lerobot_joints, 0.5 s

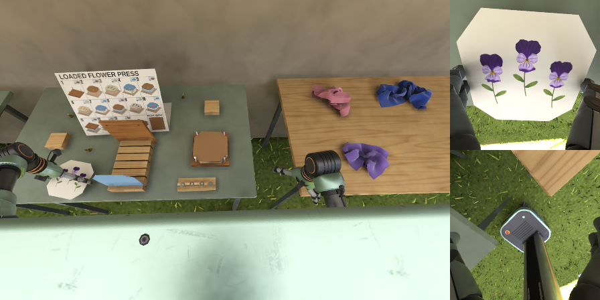R joints -21 14 121 13 -99 139, 300 -283 95, 0 -1 -100, -67 -74 1, 126, tips 0 -98 130, 12 96 133, -12 96 132. L joints 7 49 51 52 -71 48, 371 651 56, 0 0 -100, -21 -98 0, 126, tips 0 88 138, 12 -86 139, -12 -86 139. Torso joints 862. Base. Camera 115 0 803, 45 -2 -89, -3 -100 0
{"right_j1.pos": -21.4, "right_j2.pos": 14.1, "right_j3.pos": 120.9, "right_j4.pos": 12.9, "right_j5.pos": -98.7, "right_j6.pos": 139.1, "right_grip.pos": 100, "right_thumb_x.pos": 0.0, "right_thumb_y.pos": -97.5, "right_thumb_z.pos": 129.7, "right_index_x.pos": 11.5, "right_index_y.pos": 96.0, "right_index_z.pos": 132.5, "right_middle_x.pos": -11.5, "right_middle_y.pos": 96.1, "right_middle_z.pos": 132.5, "left_j1.pos": 7.4, "left_j2.pos": 49.2, "left_j3.pos": 50.6, "left_j4.pos": 52.3, "left_j5.pos": -71.5, "left_j6.pos": 47.6, "left_grip.pos": 100, "left_thumb_x.pos": 0.0, "left_thumb_y.pos": 87.5, "left_thumb_z.pos": 137.9, "left_index_x.pos": 11.5, "left_index_y.pos": -85.8, "left_index_z.pos": 139.3, "left_middle_x.pos": -11.5, "left_middle_y.pos": -86.1, "left_middle_z.pos": 139.3, "t1.pos": 862.0, "forward.pos": 0.0, "left.pos": 0.0, "turn_left.pos": 0.0}

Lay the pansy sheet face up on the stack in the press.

{"right_j1.pos": -21.3, "right_j2.pos": 14.1, "right_j3.pos": 120.8, "right_j4.pos": 12.9, "right_j5.pos": -98.7, "right_j6.pos": 139.1, "right_grip.pos": 100, "right_thumb_x.pos": 0.0, "right_thumb_y.pos": -97.5, "right_thumb_z.pos": 129.8, "right_index_x.pos": 11.5, "right_index_y.pos": 97.1, "right_index_z.pos": 131.7, "right_middle_x.pos": -11.5, "right_middle_y.pos": 97.2, "right_middle_z.pos": 131.7, "left_j1.pos": -2.6, "left_j2.pos": 58.2, "left_j3.pos": 80.7, "left_j4.pos": 60.8, "left_j5.pos": -77.1, "left_j6.pos": 69.6, "left_grip.pos": 100, "left_thumb_x.pos": 0.0, "left_thumb_y.pos": 76.0, "left_thumb_z.pos": 143.7, "left_index_x.pos": 11.5, "left_index_y.pos": -77.3, "left_index_z.pos": 143.2, "left_middle_x.pos": -11.5, "left_middle_y.pos": -76.9, "left_middle_z.pos": 143.7, "t1.pos": 862.0, "forward.pos": 0.0, "left.pos": 0.0, "turn_left.pos": 0.0}
